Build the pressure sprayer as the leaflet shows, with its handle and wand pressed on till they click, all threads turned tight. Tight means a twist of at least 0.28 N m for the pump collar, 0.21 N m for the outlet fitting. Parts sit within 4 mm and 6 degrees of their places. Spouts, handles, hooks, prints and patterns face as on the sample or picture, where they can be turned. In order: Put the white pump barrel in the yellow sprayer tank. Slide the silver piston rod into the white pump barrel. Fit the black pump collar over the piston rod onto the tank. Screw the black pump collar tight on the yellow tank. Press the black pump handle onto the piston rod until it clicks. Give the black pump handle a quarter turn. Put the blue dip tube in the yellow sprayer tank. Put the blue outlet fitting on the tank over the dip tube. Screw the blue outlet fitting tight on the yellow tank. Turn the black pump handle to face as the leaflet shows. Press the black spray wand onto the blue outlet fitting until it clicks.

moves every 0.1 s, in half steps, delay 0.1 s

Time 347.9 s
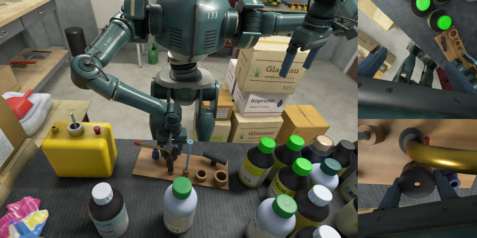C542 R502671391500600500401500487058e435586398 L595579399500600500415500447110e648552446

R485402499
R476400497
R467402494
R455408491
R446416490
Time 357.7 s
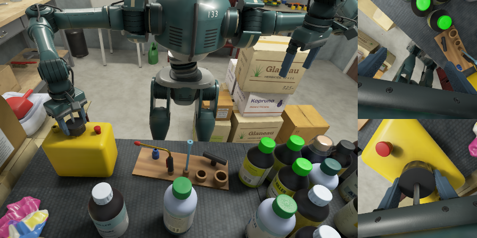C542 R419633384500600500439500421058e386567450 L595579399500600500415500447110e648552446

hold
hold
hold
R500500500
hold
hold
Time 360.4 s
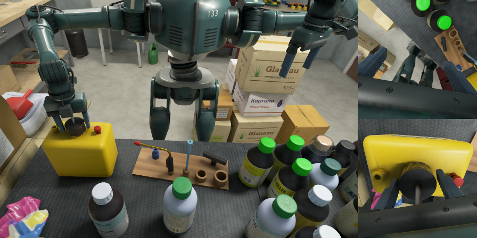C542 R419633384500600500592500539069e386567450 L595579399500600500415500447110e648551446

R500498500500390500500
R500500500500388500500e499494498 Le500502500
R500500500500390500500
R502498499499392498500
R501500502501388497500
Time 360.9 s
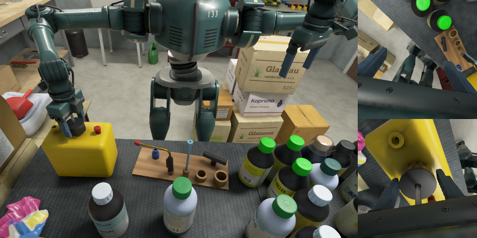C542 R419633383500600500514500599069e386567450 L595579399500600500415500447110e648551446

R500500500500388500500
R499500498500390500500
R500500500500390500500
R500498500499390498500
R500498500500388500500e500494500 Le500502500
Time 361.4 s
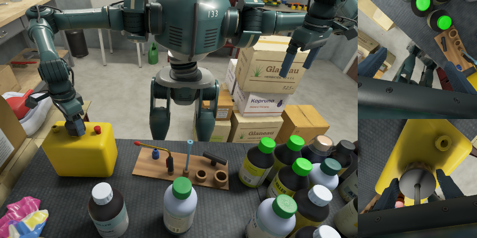C542 R419633383500600500421500561069e386567450 L595579399500600500415500447110e648551446

R498500501500388500500
R500500500500388500500
R500500500500408500500
R500500500500450500500
R500500500500484500500
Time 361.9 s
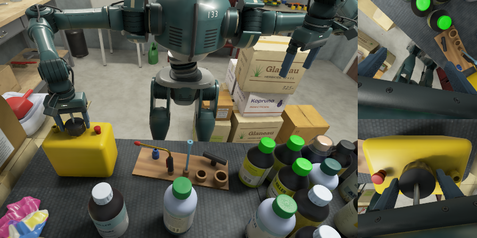C542 R419633383500600500404500473069e386567450 L595579399500600500415500447110e648552446

hold
R500500500500502500460
R500500500500502500460
R500500500500500500460
R500500500500500500490
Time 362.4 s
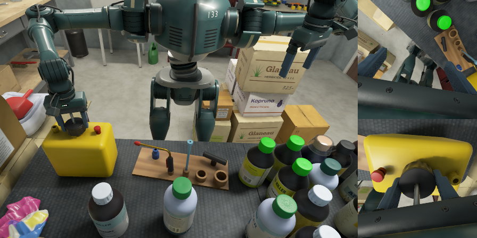C542 R419633384500600500404500471059e386567450 L595579399500600500415500447110e648552446

R500500500500518500490
R500502500500560500490
R500504500500596500500
R500504500500608500500
R500506500500610500500e499496496
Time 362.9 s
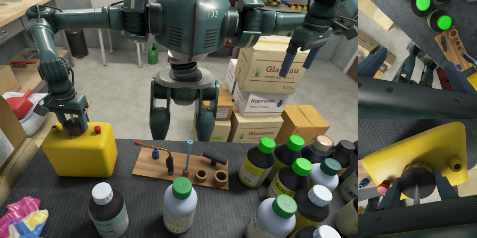C542 R419633384500600500402500521059e386567450 L595579399500600500415500447110e648552446

R500506500500610500500
R500508500500612500500
R500508500503612501500
R500508500503610501500
R500508500501612502500
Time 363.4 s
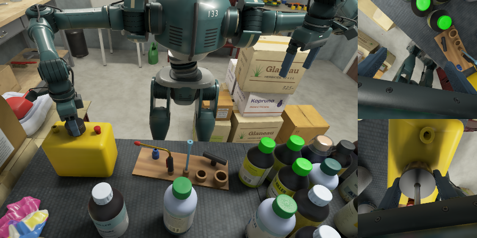C542 R419633383500600500469500595059e386567450 L595579399500600500415500447110e648551446

R500508500501612502500
R500508500502612499500
R500508500502610499500e501496497 Le500502500
R500508500503612501500e501494496
R500508500503610501500
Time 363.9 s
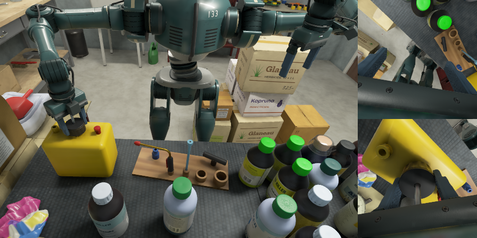C542 R419633384500600499566501575059e386567450 L595579399500600500415499447110e648551446

R500508500502612499500
R500508500502612499500
R500508500502612499500
R500508500502612499500
R500508500502610499500
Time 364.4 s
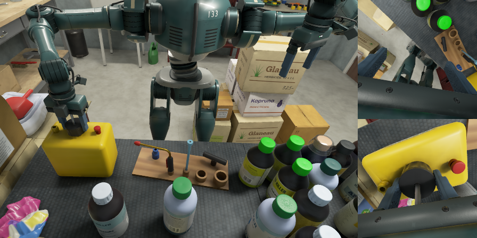C542 R419633384500600499598500480059e386567450 L595579399500600500415499447110e648551446

R500508500502612499500
R500508500502612499500e499496496
R500508500502612499500
R500508500502612499500
R500508500502610499500
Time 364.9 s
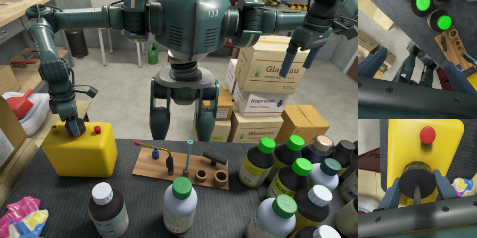C542 R419633384500600499532499405059e386567450 L595579399500600499415499447110e648551446

R500508500502610499500
R500508500502610499500
R500508500502610499500
R500508500502594499500
R500508500502552499500
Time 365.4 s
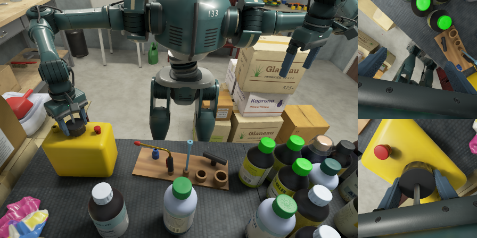C542 R419633384500600500435500424059e386568450 L595579399500600500415500447110e648551446

hold
hold
R499502498500500500500
hold
hold
hold
R500500500
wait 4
R500500500500500500510
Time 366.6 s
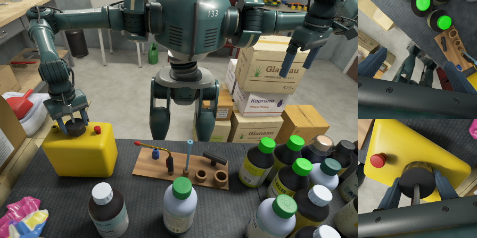C542 R419633383500600499425500434059e386568450 L595579399500600500415500447110e648551446

hold
hold
hold
R500502500500478500500
R500504500502434499500
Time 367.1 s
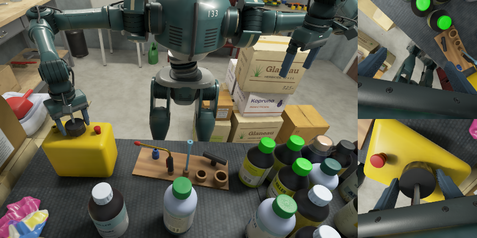C542 R419633383500600499426500432069e386568450 L595579399500600500415500447110e648551446

R500506500502402499500
R500504500500392500500
R500500500499390498500
R500498500499390498500
R500500500500388500500
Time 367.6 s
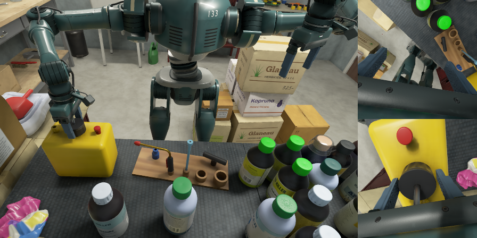C542 R419634383501600500509500400069e386568450 L595579399500600500415500447110e648551446

R500500500500388500500
R500500500500388500500
R500500500500392500500e497492499
R500498500499390498500
R500498500499390498500
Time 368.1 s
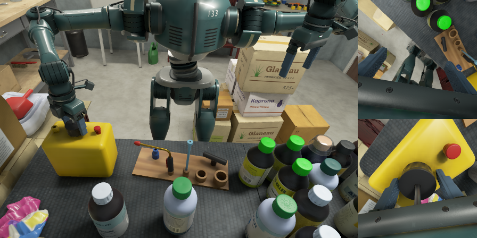C542 R419634383500600500591500458069e386568450 L595578399500600500415500447110e648551446

R501500502500390500500
R500500500500390500500
R500500500499388498500
R500500500499390498500
R500500500500392500500
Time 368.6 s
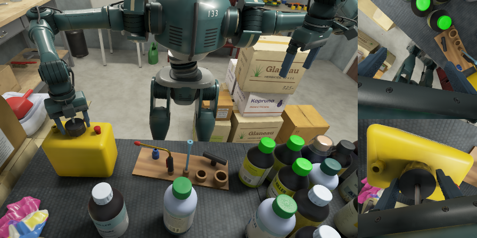C542 R419634384500600500582500558069e386568450 L595579399500600500415500447110e648551446

R500498500500390500500
R500498500500388500500
R500500500500390500500e499494498
R500500500500392500500
R500500500499390498500
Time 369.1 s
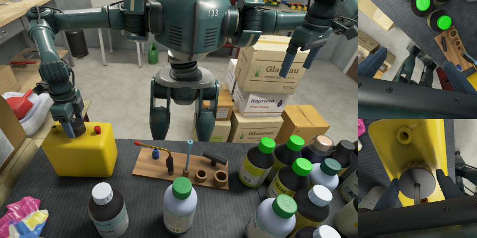C542 R419633384500600500492500600069e386568450 L595578399500600500415500447110e648551446

R500500500501390497500
R500498500500390500500
R500500500500390500500
R498500501500390500500
R500500500500390500500
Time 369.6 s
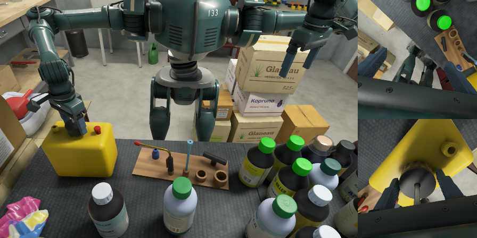C542 R419633384500600500410500543069e386568450 L595579399500600500415500447110e648551446

R500498500500388500500
R500498500500412500500
R500500500500454500500
hold
hold
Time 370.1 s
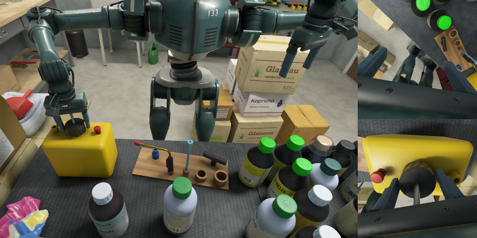C542 R419633384500600500404500472069e386568450 L595579399500600500415500447110e648551446

R500500500500502500460
R500500500500500500460
R500500500500500500460
R500500500500500500490
R500502500500522500490e499492498 Le500502500
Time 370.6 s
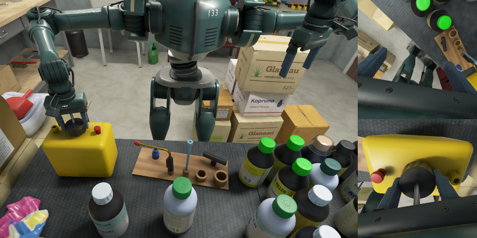C542 R419633383500600500404500472059e386568450 L595579399500600500415500447110e648551446

R500502500500566500490
R500504500500598500500
R500504500500608500500
R500506500500610500500
R500506500500612500500
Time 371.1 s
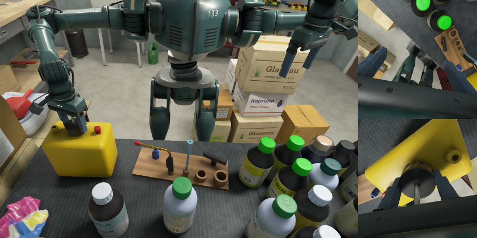C542 R419633383500600500410500544059e386568450 L595579399500600500415500447110e648551446

R500508500500612500500
R500508500501610502500
R500508500501610502500
R500508500501610502500
R500508500501610502500e499496498
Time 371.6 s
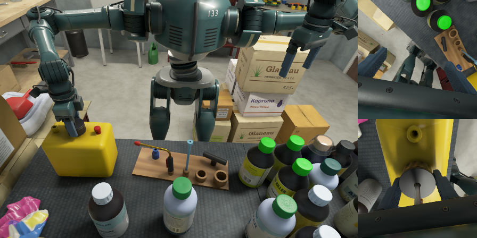C542 R419633383500600499494501600059e386568450 L595579399500600500415500447110e648551446

R500508500503610501500e499494496
R500508500503610501500
R500508500503610501500
R500508500502610499500
R500508500502610499500
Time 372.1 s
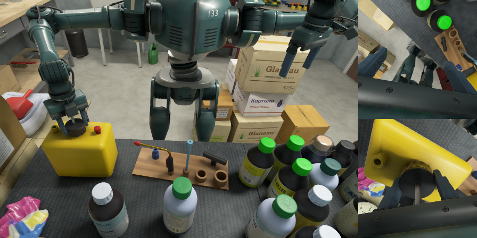C542 R419634383500600499583500556059e386568450 L595579399500600500415500447110e648551446

R500508500502610499500
R500508500502610499500
R500508500502610499500
R500508500502610499500
R500508500502610499500e499496496
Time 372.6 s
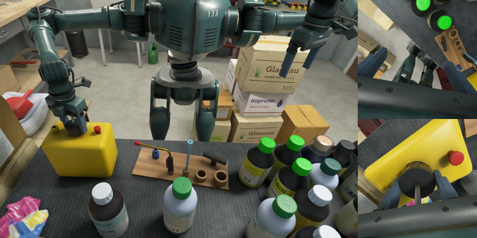C542 R419634383500600499590500457059e386568450 L595579399500600500415499447110e648551446

R500508500502610499500
R500508500502610499500
R500508500502610499500
R500508500502610499500
R500508500502610499500
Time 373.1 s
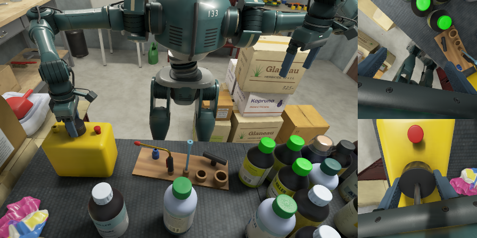C542 R419634383500600499509499400059e386568450 L595579399500600500415500447110e648551446

R500508500502610499500
R500508500502610499500
R500508500502590499500
R500508500502546499500
hold
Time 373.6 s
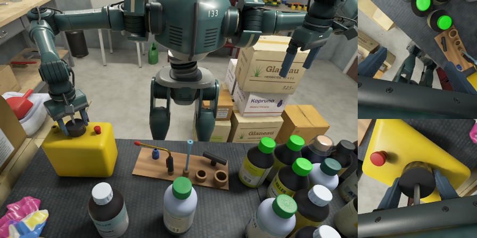C542 R419634383500600499427499432059e386569450 L595579399500600500415499447110e648551446

R500508500502502499500
hold
hold
R499502498500500500500
hold
hold
hold
R500500500500500500500
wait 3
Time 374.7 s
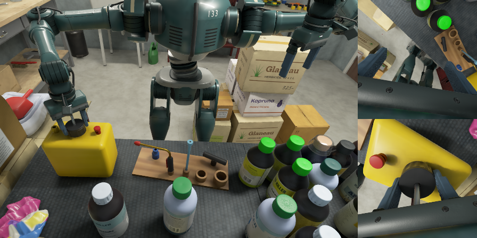C542 R419634383500600499425499434059e386569450 L595579399500600500415500447110e648551446

R500500500500500500510
hold
hold
hold
R500500500500492500500
R500504500502452499500
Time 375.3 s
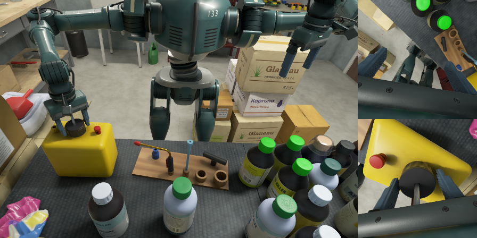C542 R419634383500600499425499434069e386569450 L595579399500600500415500447110e648551446

R500506500502410499500
R500504500500392500500
R500498500500388500500
R500498500500388500500
R500500500499390498500
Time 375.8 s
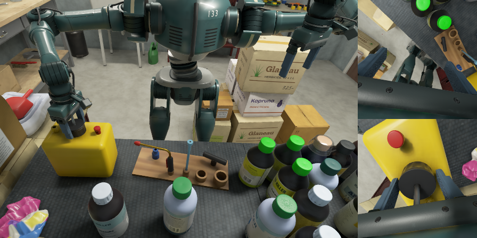C542 R419634383500600500492500400069e386569450 L595579399500600500415500447110e648551446

R500498500499392498500
R500498500500390500500
R500498500500388500500
R500498500500388500500e498494501
R500498500500390500500
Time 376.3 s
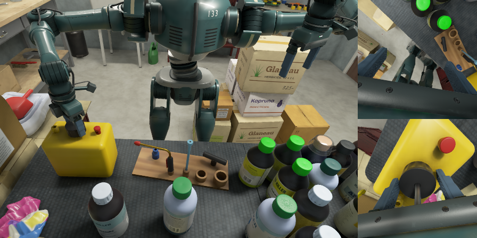C542 R419634383500600500582500442069e386570450 L595579399500600500415500447110e648551446

R500498500499398498500
R501500502500434500500
R500500500500478500500
hold
R500500500500500500460
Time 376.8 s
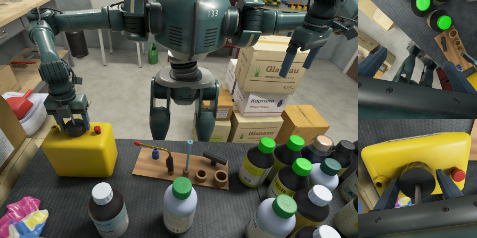C542 R419634384500600500600500509069e386569450 L595579399500600500415500447110e648551446

R500500500500500500460
R500500500500500500460
R500500500500500500460
R500500500500508500490
R500502500500546500490
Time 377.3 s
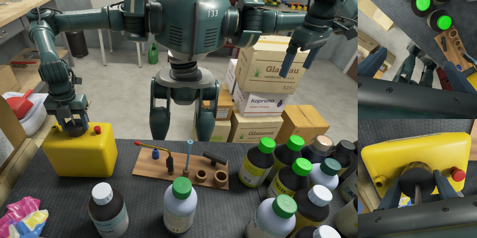C542 R419634384500600500600500510059e386569450 L595579399500600500415500447110e648551446

R500504500500588500490
R500504500500606500500
R500506500501610502500
R498506501501610502500
R498508501501602502500e499498498
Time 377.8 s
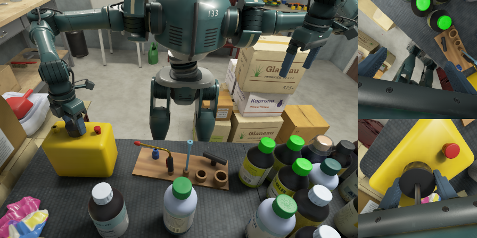C542 R419634384500600500579500439058e386569450 L595579399500600500415500447110e648551446

R498512501501576502500e501496496
R498516501501546502500
R498516501501532502500
R498516501501530502500
R498516501503528501500
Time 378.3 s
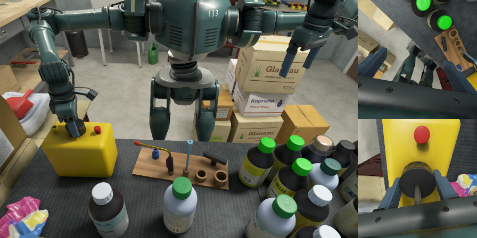C542 R419634383501600499528499404058e386569450 L595579399500600499415499447110e648551446

R498516501503528501500
R498516501503528501500
R498516501503528501500
R499502498500492500500
hold
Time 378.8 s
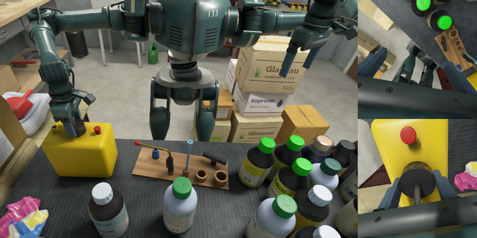C542 R419634383500600499503499400059e386569450 L595579399500600499415499447110e648551446

hold
hold
hold
R500508500
R500514500
R500518500500502500500
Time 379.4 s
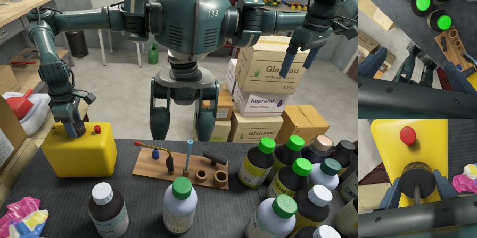C542 R419634383500600499510499401058e386569450 L595578399500600499415499447110e648551446

R500520500500508500500
hold
hold
R500512500
R500504500
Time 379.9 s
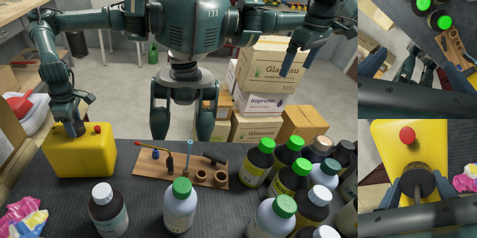C542 R419634383500600499509499400058e386569450 L595579399500600499415499447110e648551446

R500502500
R500502500500502500516
hold
hold
hold
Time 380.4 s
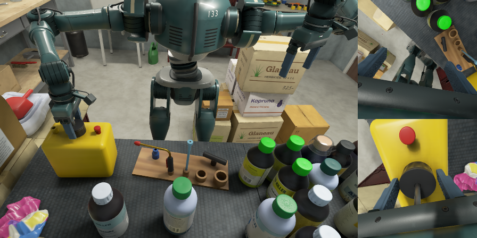C542 R419634383500600499507499400074e386569450 L595579399500600500415500447110e648551446

hold
hold
hold
R498500501
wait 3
R500488500
R500472500
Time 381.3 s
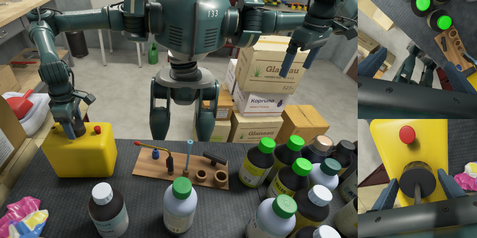C542 R419634383500600499507499400074e386569450 L595579399500600500415500447110e648551446

R500452500500494500500
R504440501500484500468
R528448502501474502500
R553466502501466502500
R582486501499454504500
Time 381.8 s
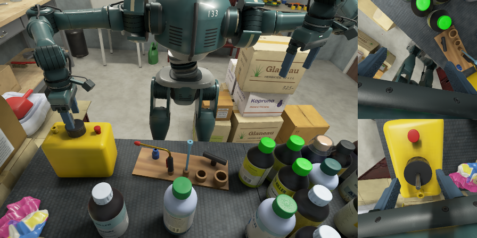C542 R422622383500600499518499402064e386568450 L595579399500600500415500447110e648551446

R599502502497446505500
R606514504499444503500e524502436
R606520504499444503500
R604524503497446503500
R604526505497446503500
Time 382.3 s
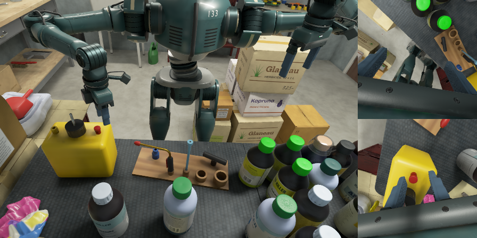C542 R448623384497600497562500422042e392569434 L595579399500600500415500447110e648551446

R606526504496444501500
R606526504496444501500
R604526503496444501500e567512428
R604526503496444499500
R605524500496446499500
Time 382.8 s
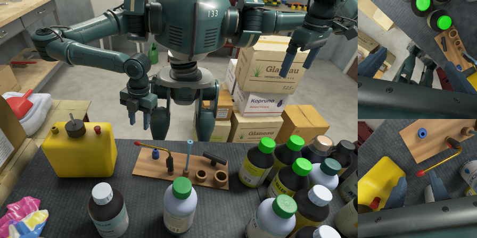C542 R477630385497600492593500464042e407573414 L595579399500600500415500447110e648551446

R606524502496446499500
R606526504496444499500
R606526504496444499500
R606526502495446497500
R606528504495444497500e585508471
